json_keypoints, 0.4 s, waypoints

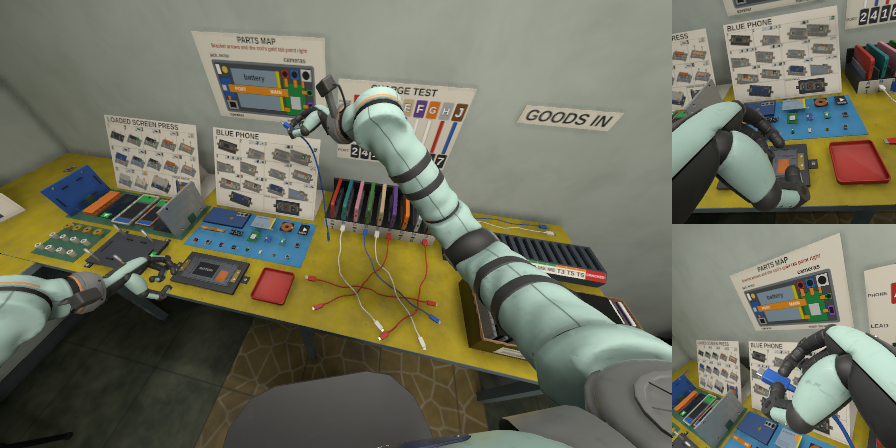R 561 20 1237, 17 89 -42, 98 -19 0, 3, tips 16 28 90, 16 48 92, 5 38 53. L 375 290 1014, 2 -57 -82, -100 -4 0, 14, tips 14 -21 90, 14 -58 92, 5 -36 62. Base. Head -8 44. Camera 102 -10 1447, 67 -10 -74, -14 -99 1
{"right": {"points": [541.2, -86.8, 1287.3, 550.2, 22.1, 1236.6, 572.4, 17.9, 1236.5], "thumb": [15.5, 27.7, 90.3], "index": [16.4, 48.3, 91.8], "middle": [5.3, 37.6, 52.5]}, "left": {"points": [372.2, 359.0, 1112.0, 358.0, 289.5, 1013.8, 391.4, 290.9, 1013.7], "thumb": [14.2, -21.0, 90.3], "index": [14.1, -58.0, 91.7], "middle": [5.5, -36.2, 62.5]}, "base": [0.0, 0.0, 0.000], "head": [-0.141, 0.775]}

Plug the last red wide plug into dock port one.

{"right": {"points": [542.4, -86.6, 1286.2, 552.6, 22.1, 1235.5, 572.3, 18.4, 1235.5], "thumb": [16.3, 35.8, 86.5], "index": [17.2, 40.4, 86.9], "middle": [5.3, 37.6, 52.4]}, "left": {"points": [371.6, 358.3, 1112.3, 357.4, 289.0, 1013.8, 392.1, 290.4, 1013.9], "thumb": [14.3, -21.0, 90.3], "index": [14.0, -58.3, 91.8], "middle": [5.5, -36.2, 62.6]}, "base": [0.0, 0.5, 0.001]}
